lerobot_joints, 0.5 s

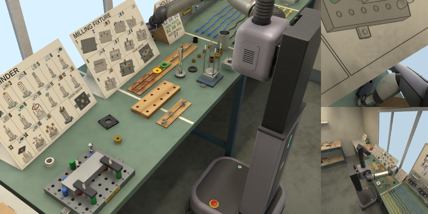R joints 103 21 45 66 -96 -33 50, 671 -122 855, 1 -9 -100, 100 10 0, 77, tips 13 -5 104, 20 85 105, 5 86 105, -9 34 55. Torso joints 752. Base. Camera -346 1196 1819, 44 -62 -65, -82 -57 -1
{"j1.pos": 102.5, "j2.pos": 21.3, "j3.pos": 45.0, "j4.pos": 65.5, "j5.pos": -95.8, "j6.pos": -32.9, "j7.pos": 50.1, "grip.pos": 96, "thumb_x.pos": 12.8, "thumb_y.pos": -4.5, "thumb_z.pos": 104.0, "index_x.pos": 20.5, "index_y.pos": 84.7, "index_z.pos": 104.9, "middle_x.pos": 5.4, "middle_y.pos": 85.6, "middle_z.pos": 105.4, "ring_x.pos": -8.7, "ring_y.pos": 33.6, "ring_z.pos": 55.3, "t1.pos": 752.5, "forward.pos": 0.0, "left.pos": 0.0, "turn_left.pos": 0.0}

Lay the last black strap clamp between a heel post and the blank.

{"j1.pos": 102.6, "j2.pos": 21.3, "j3.pos": 45.0, "j4.pos": 65.5, "j5.pos": -95.8, "j6.pos": -33.0, "j7.pos": 50.0, "grip.pos": 74, "thumb_x.pos": 14.3, "thumb_y.pos": 33.7, "thumb_z.pos": 101.4, "index_x.pos": 18.7, "index_y.pos": 65.9, "index_z.pos": 107.1, "middle_x.pos": 5.3, "middle_y.pos": 68.8, "middle_z.pos": 105.3, "ring_x.pos": -8.7, "ring_y.pos": 33.6, "ring_z.pos": 53.3, "t1.pos": 752.5, "forward.pos": -0.1, "left.pos": 0.1, "turn_left.pos": 0.0}
